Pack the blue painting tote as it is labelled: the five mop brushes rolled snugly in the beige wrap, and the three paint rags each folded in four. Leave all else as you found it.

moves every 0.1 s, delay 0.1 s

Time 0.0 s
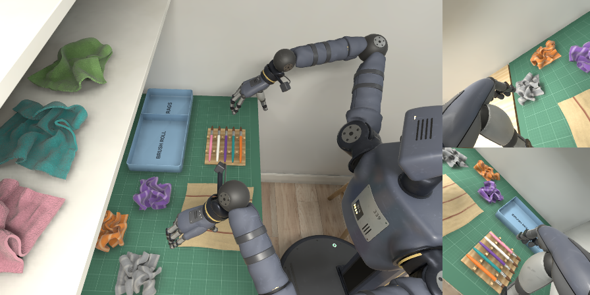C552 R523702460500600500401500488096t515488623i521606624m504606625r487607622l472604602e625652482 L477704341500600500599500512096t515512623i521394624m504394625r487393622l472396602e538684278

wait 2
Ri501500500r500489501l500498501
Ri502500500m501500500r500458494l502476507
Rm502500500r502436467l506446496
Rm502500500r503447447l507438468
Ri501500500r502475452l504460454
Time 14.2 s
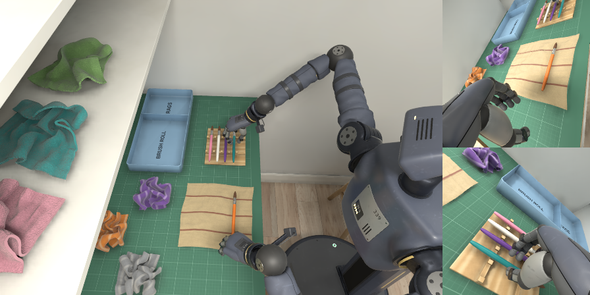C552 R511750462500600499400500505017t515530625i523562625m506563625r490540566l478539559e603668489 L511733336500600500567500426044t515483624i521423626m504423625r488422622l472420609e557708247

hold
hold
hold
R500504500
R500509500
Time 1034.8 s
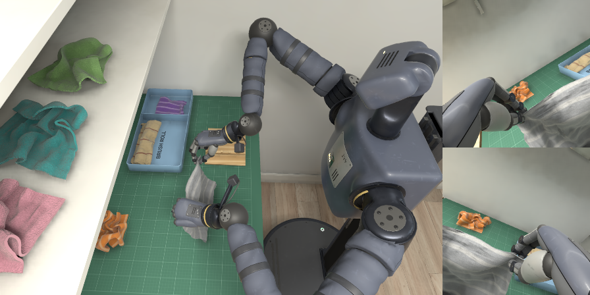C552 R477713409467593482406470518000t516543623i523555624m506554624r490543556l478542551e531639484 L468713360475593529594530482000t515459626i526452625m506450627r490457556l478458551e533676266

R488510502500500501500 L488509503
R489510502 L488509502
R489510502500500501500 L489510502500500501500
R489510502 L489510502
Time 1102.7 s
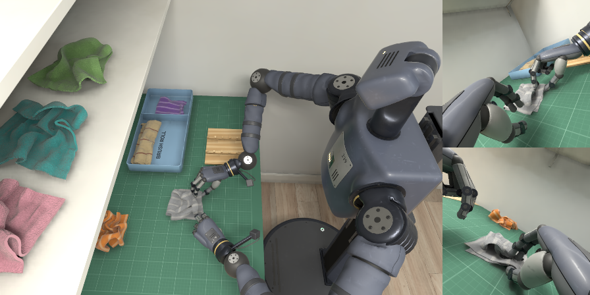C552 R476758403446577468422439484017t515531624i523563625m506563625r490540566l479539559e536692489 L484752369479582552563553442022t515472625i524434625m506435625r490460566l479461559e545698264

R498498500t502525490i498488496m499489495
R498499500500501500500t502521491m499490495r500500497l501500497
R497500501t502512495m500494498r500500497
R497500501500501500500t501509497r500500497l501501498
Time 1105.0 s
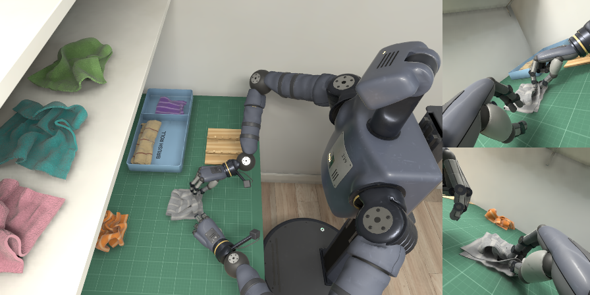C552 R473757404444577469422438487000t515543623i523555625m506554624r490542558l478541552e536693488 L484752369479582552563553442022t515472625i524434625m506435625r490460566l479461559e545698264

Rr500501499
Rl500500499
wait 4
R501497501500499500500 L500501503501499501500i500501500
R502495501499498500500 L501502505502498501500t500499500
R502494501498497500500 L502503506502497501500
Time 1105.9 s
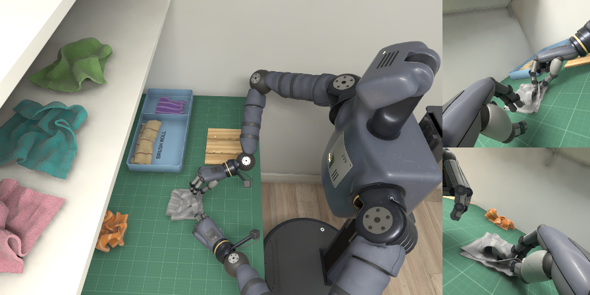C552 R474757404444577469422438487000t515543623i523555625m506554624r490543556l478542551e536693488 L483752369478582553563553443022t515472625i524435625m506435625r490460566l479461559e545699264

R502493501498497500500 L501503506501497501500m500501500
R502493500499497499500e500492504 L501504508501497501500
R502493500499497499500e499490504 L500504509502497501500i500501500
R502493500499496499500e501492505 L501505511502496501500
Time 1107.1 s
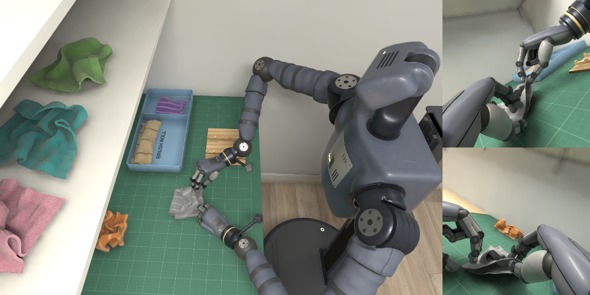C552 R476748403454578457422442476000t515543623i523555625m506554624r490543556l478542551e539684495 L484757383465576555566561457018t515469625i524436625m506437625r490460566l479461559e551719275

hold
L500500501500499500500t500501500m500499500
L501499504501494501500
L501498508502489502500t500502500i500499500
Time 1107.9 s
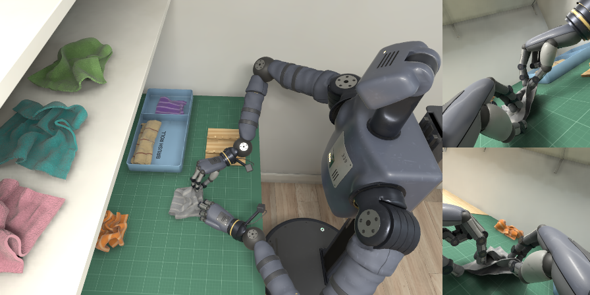C552 R476748403454578457423441476000t515543623i523555625m506554624r490543556l478542551e539684495 L484756386452572550571565472021t515471625i524435625m506435625r490460566l479461559e556726282

L499502506
L498504504t500499500i500501500m500501500
L497504503500499500500
L498504503t500498500i500501500
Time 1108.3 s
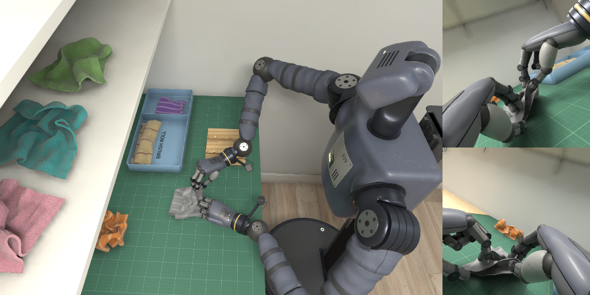C552 R476748403454578457423441476000t515543623i523555625m506554624r490543556l478542551e539684495 L483756389447571546572567480021t515471625i524435625m506435625r490460566l479461559e558731288

L497503503t500499500
L495502502
L494500500
L494500500
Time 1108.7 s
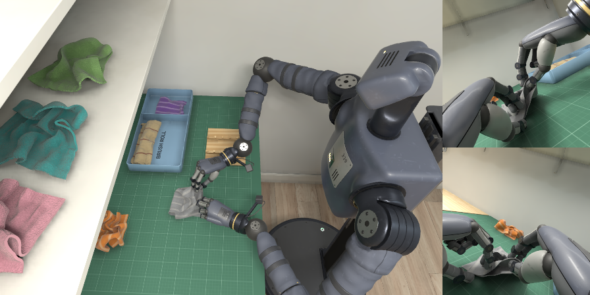C552 R476748403454578457423441476000t515543623i523555625m506554624r490543556l478542551e539684495 L482758390446571546572567481018t515470625i524436625m506436625r490460566l479461559e558732290

L494500500
L495500500i500501500m500501500
L495500500
L494500500
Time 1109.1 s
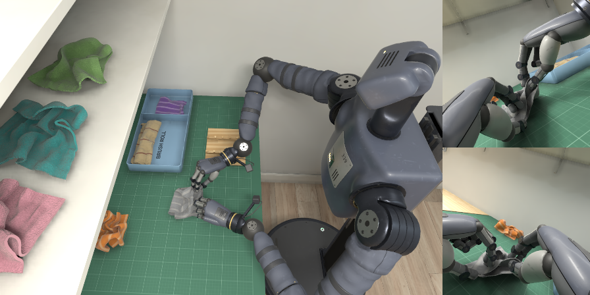C552 R476748403454578457423441476000t515543623i523555625m506554624r490543556l478542551e539684495 L479758390446571546572567481018t515469625i524437625m506436625r490460566l479461559e557732290

L495500499
L496499497t500499500
L497499496
L498498496
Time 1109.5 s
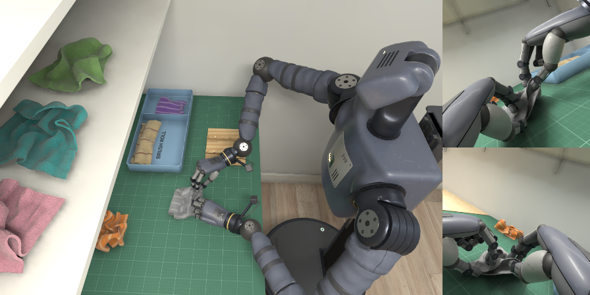C552 R476748403454578457423441476000t515543623i523555625m506554624r490543556l478542551e539684495 L477758389446571546572567481017t515469625i524437625m506437625r490460566l479461559e556732290

L499498496
L499499496
hold
L500500499
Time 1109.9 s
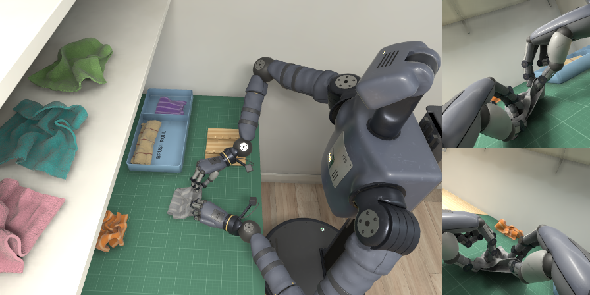C552 R476748403454578457423441476000t515543623i523555625m506554624r490543556l478542551e539684495 L476757388446571546572567481016t515468625i524437625m506437625r490460566l479461559e556731289

hold
hold
R500498500 L502500501e498499499
R501496500 L503501501t500501500
R501495500 L504502501
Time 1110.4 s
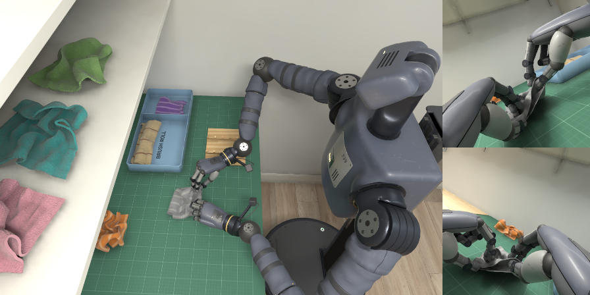C552 R476748403454578457423441476000t515543623i523555625m506554624r490543556l478542551e539684495 L477757388446571546572567481016t515468625i524437625m506437625r490460566l479461559e555731289

R501494500 L504502502
R502494499
R503494499 L501501501
R504494498
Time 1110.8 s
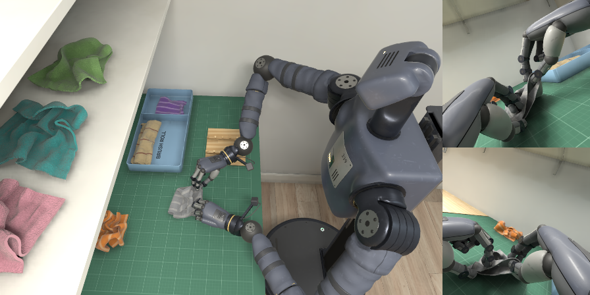C552 R476745403454578457423441476000t515543623i523555625m506554624r490543556l478542551e539682496 L478758388446571546572567481017t515469625i524437625m506437625r490460566l479461559e556731289

R504494498
R504494499e499494501
R504494499 L499500501
hold
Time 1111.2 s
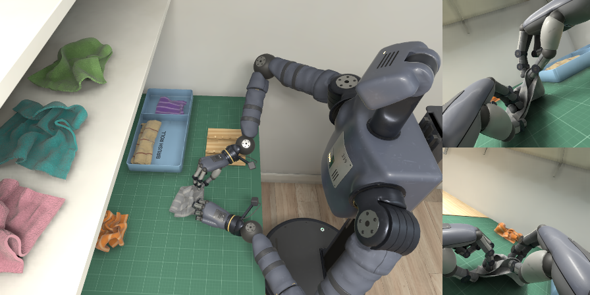C552 R478743403454578457423441476000t515543623i523555625m506554624r490543556l478542551e539681496 L478758388446571546572567481016t515468624i524437625m506437625r490460566l479461559e556731289

R501499500
hold
hold
L500500502
L500500503t500501500
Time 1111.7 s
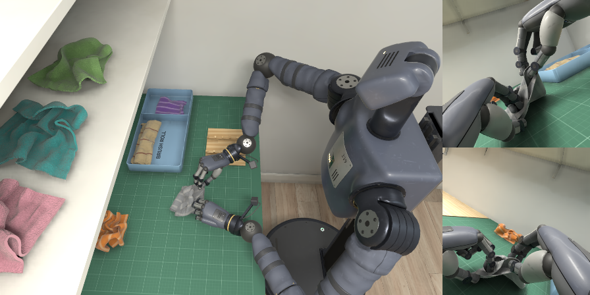C552 R479742402454578457423441476000t515543623i523555625m506554624r490543556l478542551e539680496 L478758389446571546572567481016t515469624i524437625m506437625r490460566l479461559e556731289

L500500504
L499500504t500502500
L499500505
L499500504
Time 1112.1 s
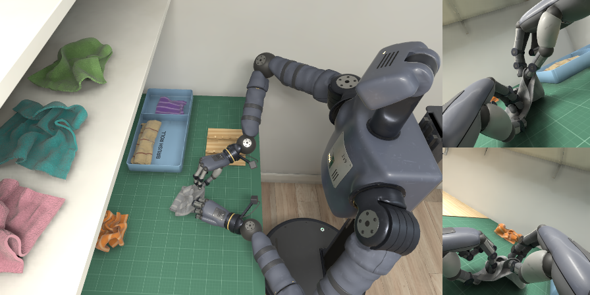C552 R479742402454578457423441476000t515543623i523555625m506554624r490543556l478542551e539680496 L478758390446571546572567481017t515469624i524437625m506437625r490460566l479461559e556732291

L498500503
L496500502
L496501502
L496501501
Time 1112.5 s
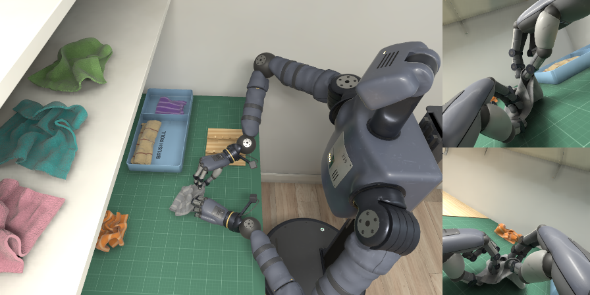C552 R479742402454578457423441476000t515543623i523555625m506554624r490543556l478542551e539680496 L477758391446571546572567481017t515470624i524437625m506437625r490460566l479461559e555732292

L495500500t500500501
L494500500
L495500500
L496500500
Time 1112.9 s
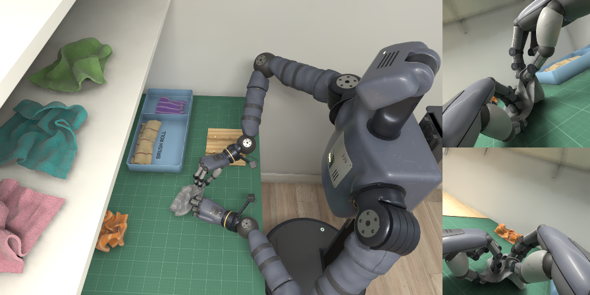C552 R479742402454578457423441476000t515543623i523555625m506554624r490543556l478542551e539680496 L475758392446571546572567481017t516469625i524437625m506437625r490460566l479461559e554732293

L496499499t499501500
L497498498m500501500
L498498498t499500499
L499498497t500499499i500501500
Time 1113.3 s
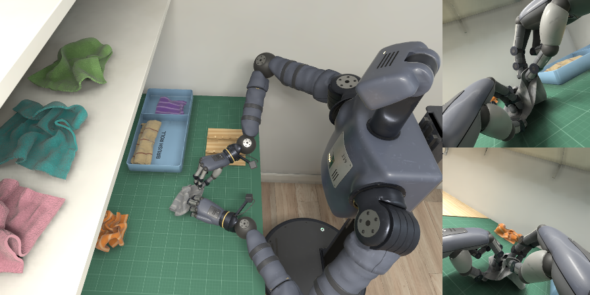C552 R479742402454578457423441476000t515543623i523555625m506554624r490543556l478542551e539680496 L473758391446571546572567481017t515469625i524437625m506437625r490460566l479461559e553732293

L500498497
L500498497t500499500
hold
L500499499t501495499i500502499m500503499r500500499
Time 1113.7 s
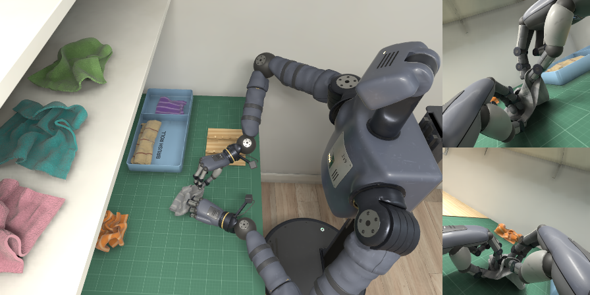C552 R479742402454578457423441476000t515543623i523555625m506554624r490543556l478542551e539680496 L473757390446571546572567481015t515468624i523438625m506438625r490460566l479461559e553731292

Lt501490497i499505498m500505498r500500497l500500497
Lm500505498l501500497
Lt500495499i500502500m500502499r500500497
Lt500501500r500500497l501499498
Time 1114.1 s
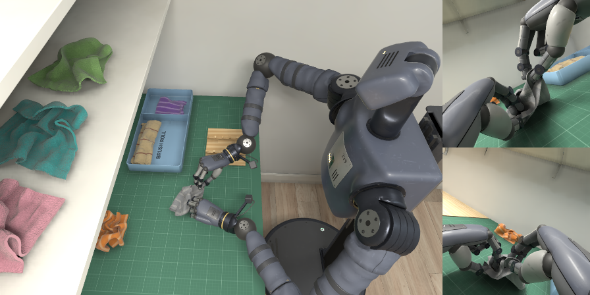C552 R479742402454578457423441476000t515543623i523555625m506554624r490543556l478542551e539680496 L473756390446571546572567481003t516461622i523442624m506442624r490460563l479460557e553731292

Lt500503501m500499501l500500498
Lt500503501r500500497l500500498
Lt500503501i500499500m500499501r500499498l500499498
Lt499503501r500498500l500499500
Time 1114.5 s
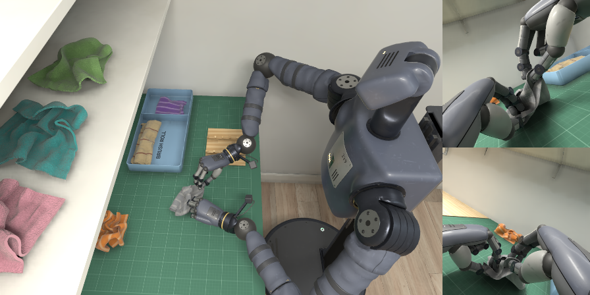C552 R479742402454578457423441476000t515543623i523555625m506554624r490543556l478542551e539680496 L473756390446571546572567481005t516462623i523442624m506442624r490460560l479460554e553731292

Li500499501r500499501l500500501
R500500499 L500501501t500502501i500499501m500499501r500500502
R499501499 L501502501t500504501i500497501m500497501r500500502l501502503
R499501499 L502502501t500504501i500497500m500496501r500500502l500501504
R499501499 L501502502t500504501r500500502l500501504
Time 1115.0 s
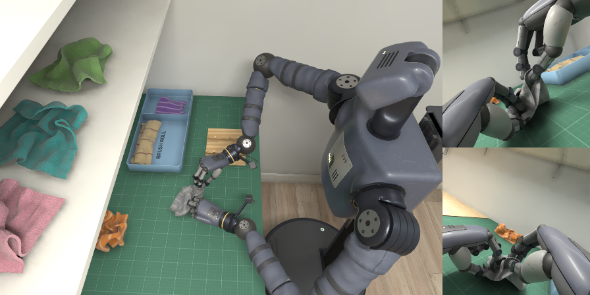C552 R478742402454578457423441476000t515543623i523555625m506554624r490543556l478542551e539680496 L473757390446571546572567481011t515466624i523440625m506440625r490459562l479461556e553731292

R499501499 L500501503r500500502l500500502
R499502498 L500500504i500499500r500500502e496499502
L500500504r500500502l501500501
R499501499 L500500504
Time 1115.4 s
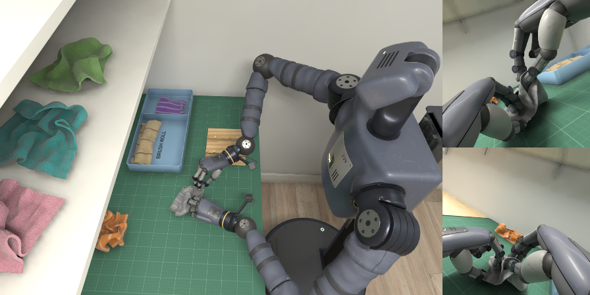C552 R478743402454578457423441476000t515543623i523555625m506554624r490543556l478542551e539681496 L473757392446571546572567481016t515469625i523438625m506438626r490459564l479461559e553731293

R499501499 L500499504r500500502
R499502499 L499498503t500499500
L499498502
R500501499 L499497501i500501500m500501500
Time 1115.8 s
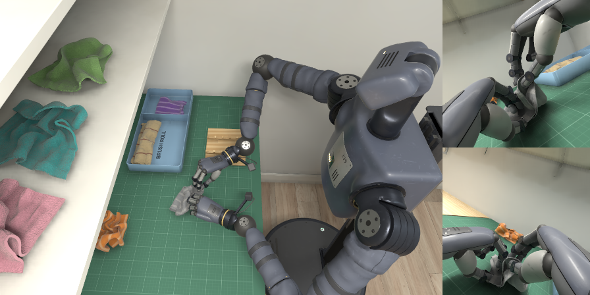C552 R478743401454578457423441476000t515543623i523555625m506554624r490543556l478542551e538681495 L473757393446571546572567481016t515469625i523437625m506438626r490459566l479461560e552732294

L500496501
L500497500
R500501500
hold
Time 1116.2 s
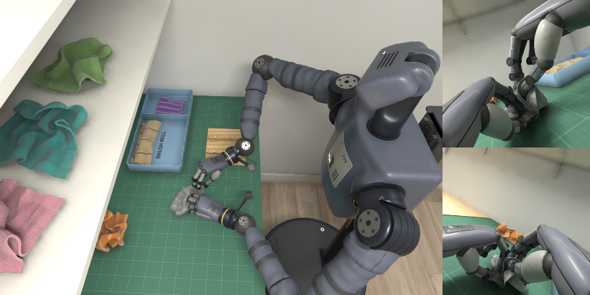C552 R478744401454578457423441476000t515543623i523555625m506554624r490543556l478542551e538682495 L473756393446571546572567481015t515468625i523438625m506438626r490459566l479461560e551731294

L500499500
hold
Lt500501500i500499500m500498500
R501498500 L503500498
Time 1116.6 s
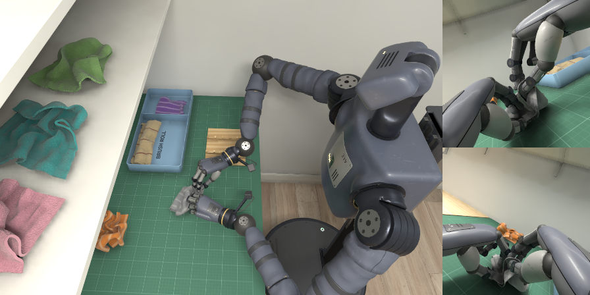C552 R478744401454578457423441476000t515543623i523555625m506554624r490543556l478542551e538682495 L473756393446571546572567481015t515468625i523438625m506439626r490459566l479461560e551731294

R500497501 L506500496t500502500i500498500m500498500
R500497502 L507500494
R500497502 L507500494t500502500i500498500m500498500
R500497501 L507500494
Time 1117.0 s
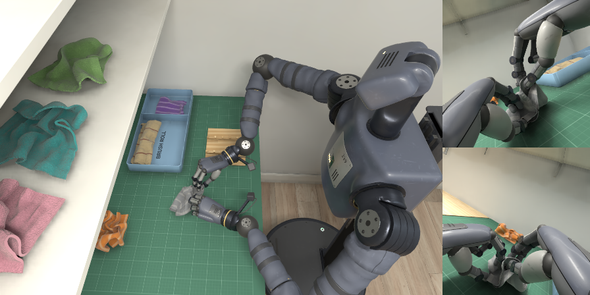C552 R478743401454578457423441476000t515543623i523555625m506554624r490543556l478542551e538681495 L475756391446571546572567481018t515470625i523437625m506436626r490459566l479461560e553731292

R499496501 L506500494t500502500i500498501
R498493500501501499500 L506499491500502499500i500499501
R497489499502503498500 L507498487500505499500i500499500m500499500
R497487497503504498500e492485496 L508497485499506498500
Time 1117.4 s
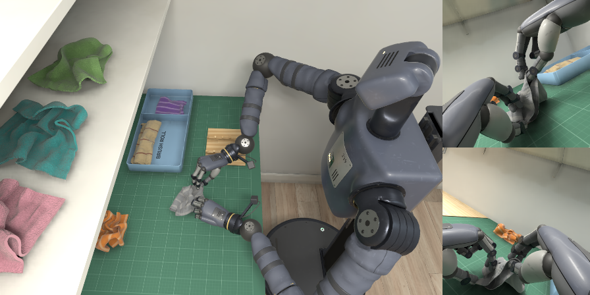C552 R477740402455578458422442477000t515543623i523555625m506554624r490543556l478542551e538680496 L478755388448571547572566479022t515472625i523434626m506435626r490459566l479461560e555730289

R497486496503504498500e490482494 L508497484499506498500
R496485497503504497500 L507497484499506498500
R496485498502504497500 L507497484500507498500
R496485498502505497500 L506496484500507498500
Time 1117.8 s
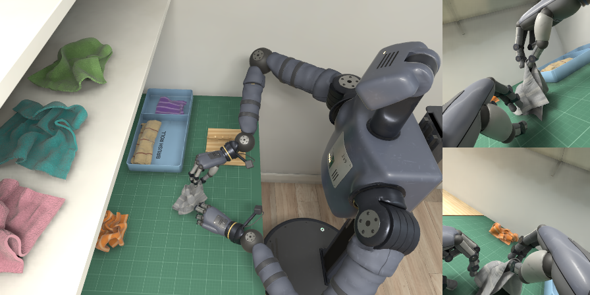C552 R475734401455582464418446479000t515543623i523555625m506554624r490543556l478542551e535673493 L482754381454573550572564472023t515472625i523434625m506434626r490459566l479461560e556725279

R496485497503505498500 L506496484499506498500
R495485496503504498500 L504495484499506497500
R495485496502504497500 L502494485498507497500t500501500i500499500
R494485497502504497500e493482492 L499492486497507497500e495485490
